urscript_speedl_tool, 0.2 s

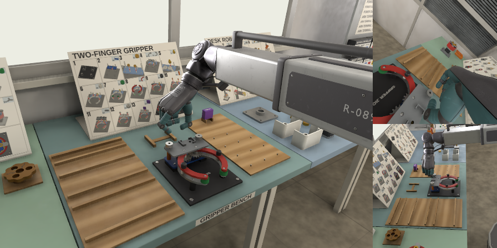R -13 402 689, 0 100 1, -80 0 -60, 13, tips 17 25 104, 17 71 105, 7 36 86, -8 31 78, -18 32 70. Base. Camera 510, 2 48 88, 100 -5 0

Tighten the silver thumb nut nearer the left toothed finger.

speedl(in_tool([-0.007, 0.043, 0.031, 0.01, 0.04, -1.05]), a=5)
rq_move(218)
set_thumb([0.000, 0.000, 0.000])
set_index([0.000, 0.000, 0.000])
set_middle([0.000, 0.000, 0.000])
set_ring([0.000, 0.000, 0.000])
set_little([0.000, 0.000, 0.000])
set_base([0.000, 0.000, 0.00])
